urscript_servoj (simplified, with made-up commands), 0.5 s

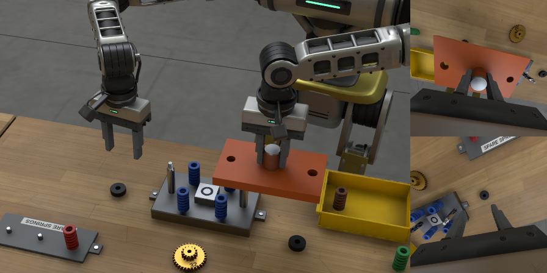R joints 87 55 -86 93 -94 89 -141, 489 -293 132, 6 0 -100, -1 -100 0, 56. L joints 112 12 -108 82 -67 81 74, 463 15 192, -1 0 -100, 15 -99 0, 32. Torso joints 385. Base. Camera 1308 252 972, -70 -31 -64, -40 92 -1
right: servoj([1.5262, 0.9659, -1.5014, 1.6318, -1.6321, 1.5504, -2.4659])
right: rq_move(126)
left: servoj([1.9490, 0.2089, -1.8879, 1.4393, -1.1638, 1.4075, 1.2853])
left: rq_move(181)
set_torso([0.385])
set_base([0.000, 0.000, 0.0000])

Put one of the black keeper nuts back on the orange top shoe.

right: servoj([1.3811, 0.9143, -1.5651, 1.4574, -1.6703, 1.4142, -2.6048])
right: rq_move(119)
left: servoj([1.8836, -0.1789, -1.8429, 1.0474, -1.1366, 1.4548, 1.3064])
left: rq_move(254)
set_torso([0.386])
set_base([0.000, 0.000, -0.0001])
